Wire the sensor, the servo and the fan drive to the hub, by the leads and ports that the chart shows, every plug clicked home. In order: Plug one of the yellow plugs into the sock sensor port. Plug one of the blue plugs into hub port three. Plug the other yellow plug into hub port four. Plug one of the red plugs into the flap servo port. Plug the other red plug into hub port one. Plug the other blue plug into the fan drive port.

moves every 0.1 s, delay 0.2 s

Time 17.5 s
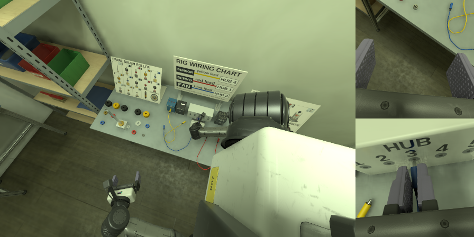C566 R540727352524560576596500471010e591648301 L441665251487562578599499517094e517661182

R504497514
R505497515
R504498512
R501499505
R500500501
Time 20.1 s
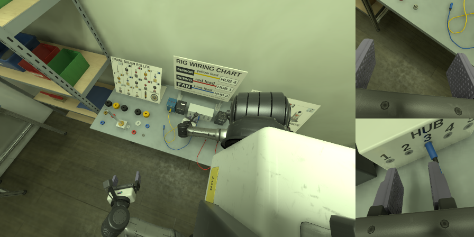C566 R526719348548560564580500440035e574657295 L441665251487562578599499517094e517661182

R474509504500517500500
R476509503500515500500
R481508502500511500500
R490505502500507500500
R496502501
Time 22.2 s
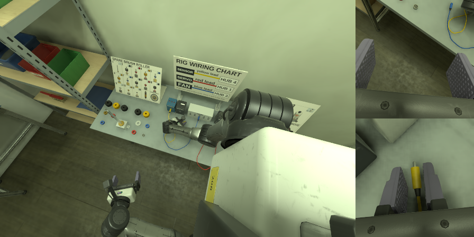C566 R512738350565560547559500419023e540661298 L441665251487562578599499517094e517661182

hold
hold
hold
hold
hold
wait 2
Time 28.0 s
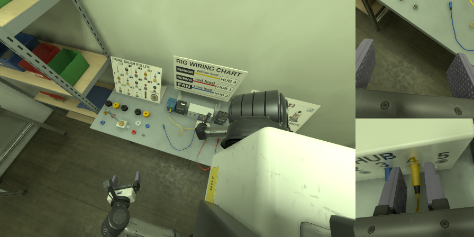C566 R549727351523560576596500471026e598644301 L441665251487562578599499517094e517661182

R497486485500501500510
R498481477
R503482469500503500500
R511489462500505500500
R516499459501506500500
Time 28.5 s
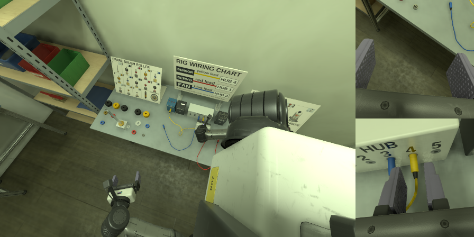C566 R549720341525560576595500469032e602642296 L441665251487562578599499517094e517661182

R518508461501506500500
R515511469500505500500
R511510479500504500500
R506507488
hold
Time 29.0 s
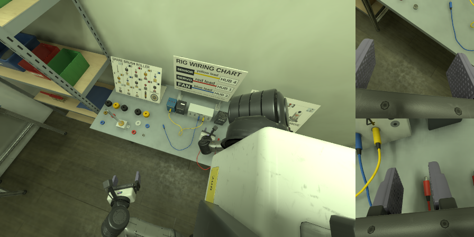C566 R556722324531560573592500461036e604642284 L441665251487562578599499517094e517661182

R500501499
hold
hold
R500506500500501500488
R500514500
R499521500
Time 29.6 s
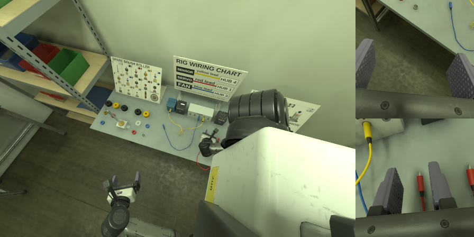C566 R557723322532560573592500460036e603642282 L441665251487562578599499517094e517661182

R500523499
R500521499
R500516499
R500513499
R500511500
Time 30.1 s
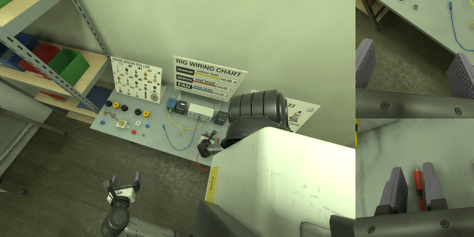C566 R557734322533560573591500459024e597647283 L441665251487562578599499517094e517661182

R499507500
hold
hold
R501500500500500500476
hold
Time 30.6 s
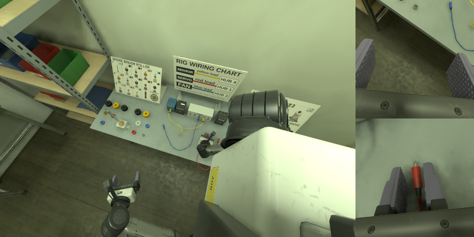C566 R557738322533560573591500459024e595648283 L441665251487562578599499517094e517661182

R500500500
hold
hold
hold
hold
hold
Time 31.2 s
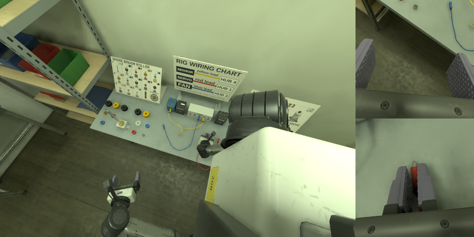C566 R557738322533560573591500459010e595648283 L441665251487562578599499517094e517661182

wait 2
R498493501
R496484503
R491473507500499500500
R485467510500498500500
R474468516500497500500
R465475521500497500500
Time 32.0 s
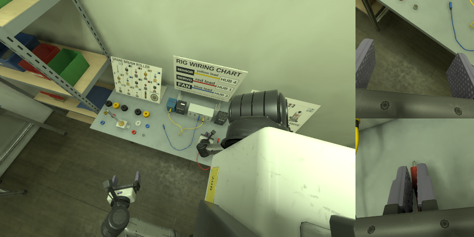C566 R554730324532560573592500460010e599645284 L441665251487562578599499517094e517661182

R458486524500497500500
R456494524501497500500
R456499525
R455500525500498500500
R455500525500497500500
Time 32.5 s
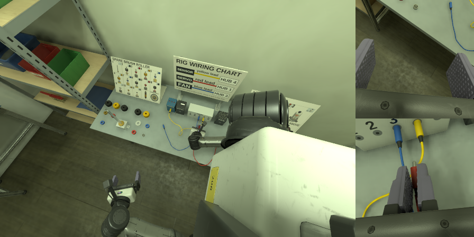C566 R534721335528560575594500465010e588651291 L441665251487562578599499517094e517661182

R455500524500497500500
R457502525500497500500
R460504527500497500500
R468508527
R477511525
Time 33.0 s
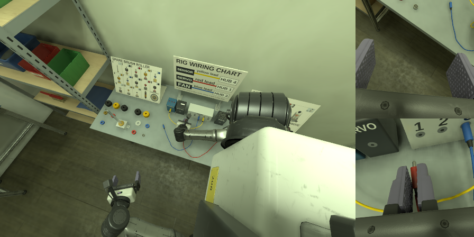C566 R511721349525560576595500469010e569657300 L441665251487562578599499517094e517661182

R485512521499499501500
R492510516
R497505509500499500500
hold
hold
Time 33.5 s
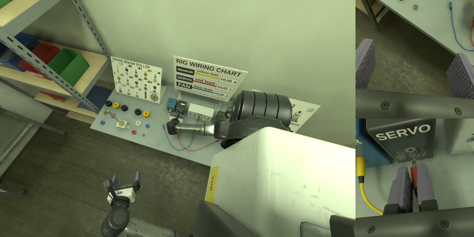C566 R502727360523560576596500471010e559658306 L441665251487562578599499517094e517661182

R500500499
hold
hold
R501500504
R502500509
R503500511500501500500
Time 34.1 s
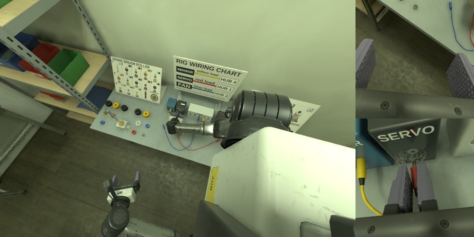C566 R502727360523560577596500471010e559658306 L441665251487562578599499517094e517661182

R503500509
R503499509
R504498511
R504497514
R505497515
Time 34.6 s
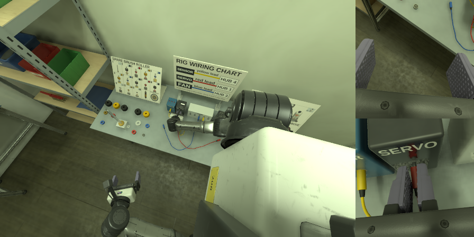C566 R503727364524561576596500471010e560658308 L440665251487562578599499517094e517661182

R504498511
R502499505
R500500500
R499501497
hold
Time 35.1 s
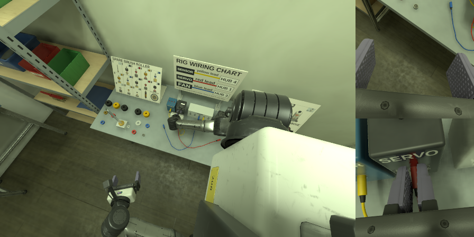C566 R503727366523561576596500471010e560658309 L441665251487562578599499517094e517661182

hold
hold
R499501497499500500516
hold
hold
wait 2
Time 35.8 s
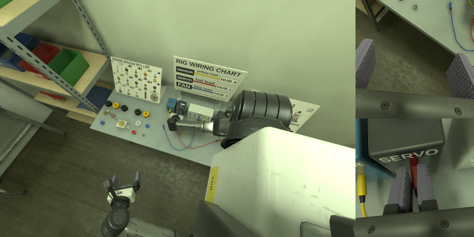C566 R503727365524560576596500470017e559658308 L441665251487562578599499517094e517661182

hold
R500497497
R498491492
R500484484500501500510
R505479475500504500500
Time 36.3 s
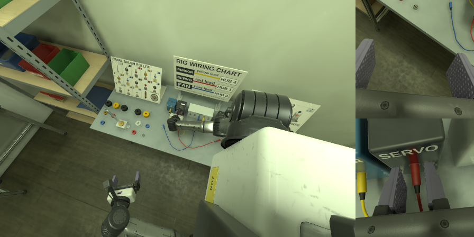C566 R503726364524560576596500470026e560658308 L441665251487562578599499517094e517661182

R518482471500509500500
R534490471500514500500
R546497472500517500500e523499471
R550499472501519500500
R549500472501519500500
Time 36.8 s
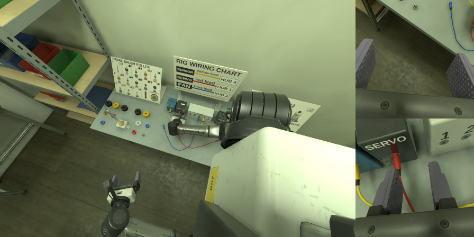C566 R512718351535561572590500457036e570658297 L441665251487562578599499517094e517661182

R548500473500519499500
R549500473500519499500
R549501472500518500500
R549502472500518500500
R549504472500517499500
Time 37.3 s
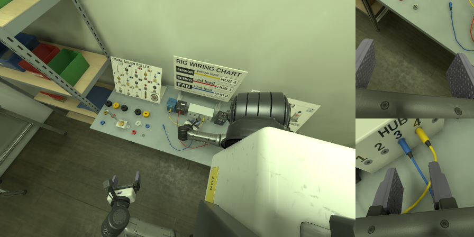C566 R538718336557560556570500429036e582655282 L441665251487562578599499517094e517661182

R548506472500516499500
R548507472500516500500
R545507473500515500500
R542507475500514500500
R534506479500511500500
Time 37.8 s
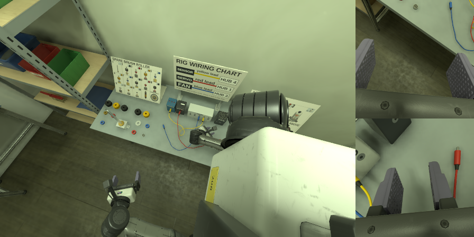C566 R564721321571560537546500411036e592648269 L441665251487562578599499517094e517661182

R525505485500508500500
R514503492500505500500
R506501497
R501500499
hold
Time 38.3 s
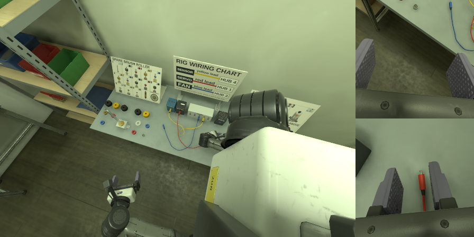C566 R578723313576560525531500405036e595645264 L441665251487562578599499517094e517661182

hold
R500506500500500500488
R500514500
R500521500
R499523500
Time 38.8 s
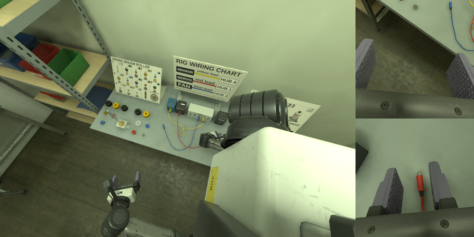C566 R578726313576560525531500405036e594646264 L441665251487562578599499517094e517661182

R499520500
R499516500
R500514499
R500511500
R500507500
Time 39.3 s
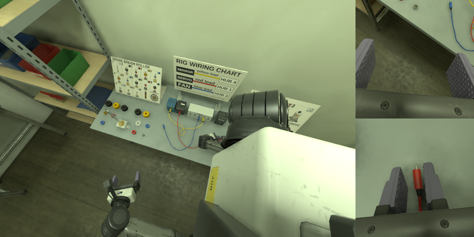C566 R578736313576560525531500405024e589650267 L441665251487562578599499517094e517661182

hold
hold
R500499500500500500476
hold
R500500500
hold
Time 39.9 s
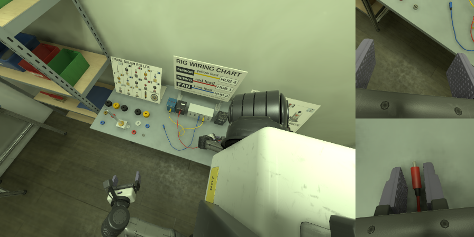C566 R578738313576560525531500405023e588650268 L441665251487562578599499517094e517661182

hold
hold
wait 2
R498493502500498500500
R495484504500495500500
R491472507500490500500
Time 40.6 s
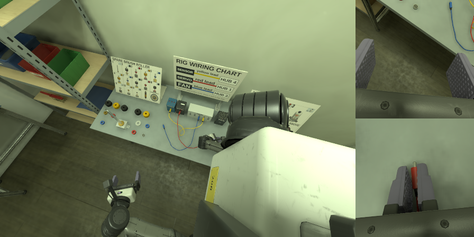C566 R578737313576560525531500405010e588650268 L441665251487562578599499517094e517661182

R486465511500486500500
R478468516500484500500
R470476521500482499500
R462487525500481499500
R457495527500481500500
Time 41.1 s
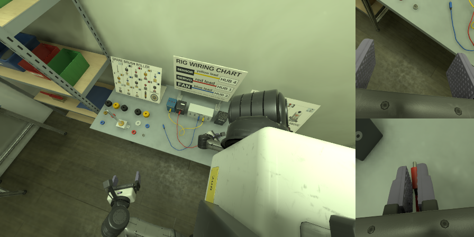C566 R570723319568561541552500414010e596646270 L441665251487562578599499517094e517661182

R456499527500481500500
R456500527500480500500
R455501527500480501500
R455500527500481501500
R456501527500481500500
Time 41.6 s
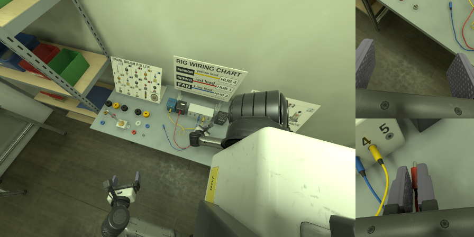C566 R547721333550560562578499438010e590651284 L441665251487562578599499517094e517661182

R457503527500482500500
R464508529500484501500
R472511529500488501500
R483512525500492500500
R490511518500495500500
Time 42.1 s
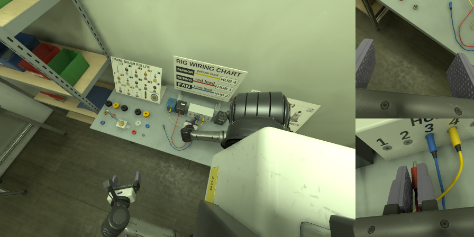C566 R526723347528560575594500465010e580654298 L440665251487562578599499517094e517661182

R496507509
hold
hold
hold
hold
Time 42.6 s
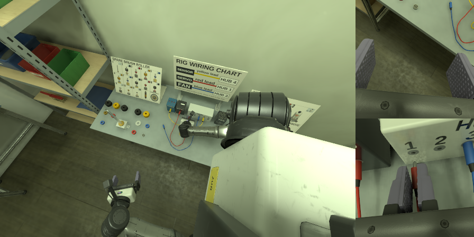C566 R522727354523560577596500471010e578655301 L441665251487562578599499517094e517661182

R500500500
R501500502
R502500507500499500500
R503500510
R503500510
R502499509
R503498509
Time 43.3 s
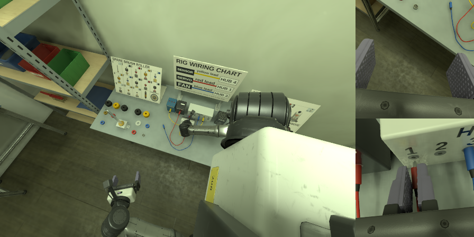C566 R523727357523560577596500472010e578654303 L441665251487562578599499517094e517661182

R504498512
R505497515
hold
R503498509
R501500503
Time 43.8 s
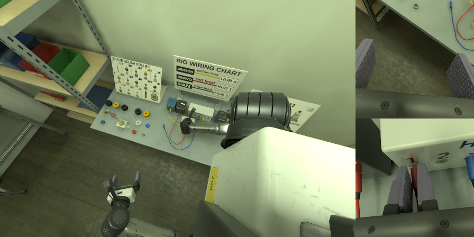C566 R524726359522561576596500472010e579653305 L440665251487562578599499517094e517661182

R500500499
R499501497
hold
hold
hold
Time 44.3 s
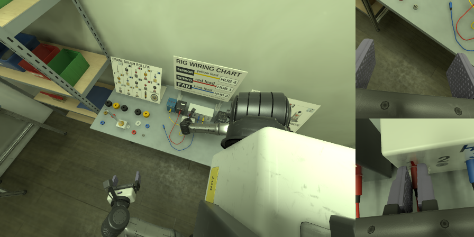C566 R523727359523560577596500472010e578654304 L441665251487562578599499517094e517661182

R500501497499500500516
hold
hold
hold
hold
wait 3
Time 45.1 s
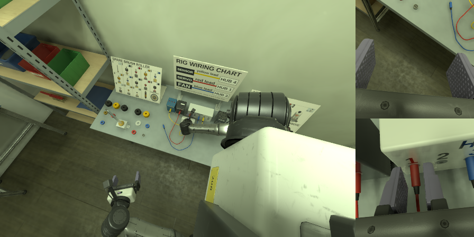C566 R523727359523560577596500472026e578654304 L441665251487562578599499517094e517661182

R499496497
R497490492
R492485485500499500509
R483480479500496500500
R472482479500491500500
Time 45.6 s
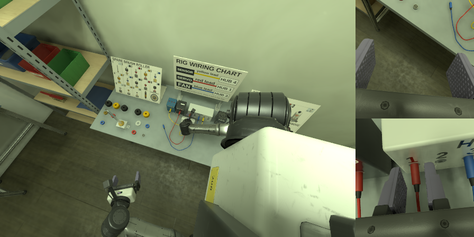C566 R523724356523560577596500472026e580654302 L441665251487562578599499517094e517661182

R460489484500486500500
R452497489500483500500
R448500491500482501500
R449503490500481500500
R447505488500481500500
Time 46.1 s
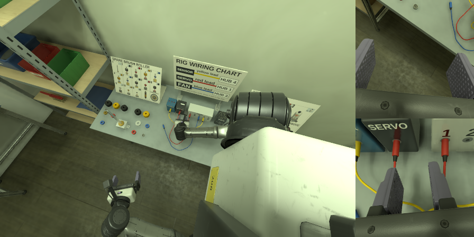C566 R504718348506560580600500493035e573656304 L440665251487562578599499517094e517661182

R449508488500482500500
R452509489500484501500
R462509491500488501500
R472507494500491500500
R484505496500495500500
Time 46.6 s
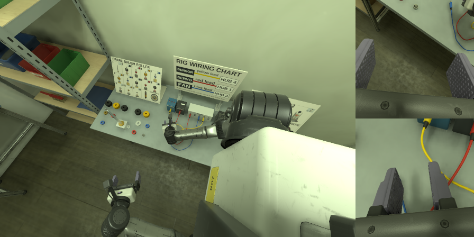C566 R478722342480560578597500525035e559658307 L441665251487562578599499517094e517661182

R494502499
hold
hold
hold
R500500500
